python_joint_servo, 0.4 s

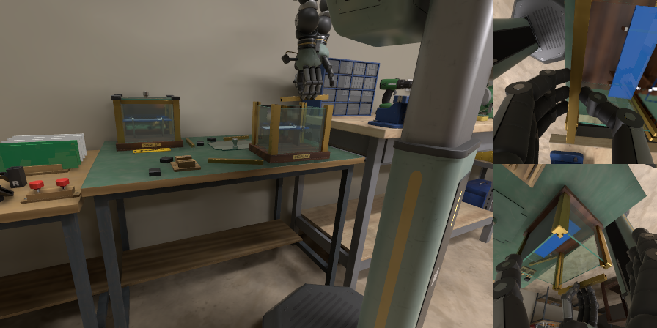R joints 122 64 -123 123 -70 24 -61, 405 -261 1074, -14 27 -95, -87 -50 -2, 126, tips 0 -76 145, 23 74 147, 0 74 147, -23 74 147. L joints 104 -1 -104 119 -66 9 11, 298 -70 1016, -9 -3 -100, 94 -33 -7, 7, tips 0 13 144, 23 -12 146, 0 -12 146, -23 -12 146. Torso joints 824. Base. Camera -238 667 1027, 72 -63 -29, -65 -76 3
right.servo_j([2.128, 1.112, -2.142, 2.151, -1.220, 0.426, -1.059])
right.gripper.move(0.126)
right.move_thumb(0.000, -0.076, 0.145)
right.move_index(0.023, 0.074, 0.147)
right.move_middle(0.000, 0.074, 0.147)
right.move_ring(-0.023, 0.074, 0.147)
left.servo_j([1.818, -0.024, -1.818, 2.084, -1.159, 0.149, 0.194])
left.gripper.move(0.007)
left.move_thumb(0.000, 0.013, 0.144)
left.move_index(0.023, -0.012, 0.146)
left.move_middle(0.000, -0.012, 0.146)
left.move_ring(-0.023, -0.012, 0.146)
torso.move(0.824)
base.move(0.000, 0.000, 0.000)

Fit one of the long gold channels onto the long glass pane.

right.move_thumb(0.000, -0.075, 0.146)
left.servo_j([1.813, -0.022, -1.824, 2.084, -1.157, 0.143, 0.190])
left.gripper.move(0.000)
left.move_thumb(0.000, -0.011, 0.131)
left.move_index(0.023, 0.002, 0.140)
left.move_middle(0.000, 0.001, 0.140)
left.move_ring(-0.023, 0.002, 0.140)
